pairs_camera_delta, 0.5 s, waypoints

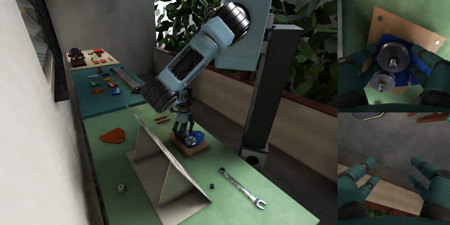R 256 -432 1200, 2 86 51, -84 -26 47, 56, tips 19 -36 130, 19 36 131, -19 36 131, -19 -36 131. L 78 107 939, 3 87 50, 65 -40 65, 56, tips 19 36 131, 19 -36 131, -19 -36 131, -19 36 131. Base. Camera 620, -2 -86 -50

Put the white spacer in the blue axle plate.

R: position x=+0 y=+0 z=+0 grip=+1 thumb thumb_x=+0 thumb_y=+0 thumb_z=+0 index index_x=+0 index_y=+0 index_z=+0 middle middle_x=+0 middle_y=+0 middle_z=+0 | L: position x=-15 y=-64 z=-43 rotation rx=-0.2 ry=-7.2 rz=-4.2 grip=+1 thumb thumb_x=+0 thumb_y=+0 thumb_z=+0 index index_x=+0 index_y=+0 index_z=+1 middle middle_x=+0 middle_y=+0 middle_z=+0 ring ring_x=+0 ring_y=+0 ring_z=+0 | base forward=+0 left=+0 turn_left=+0.0
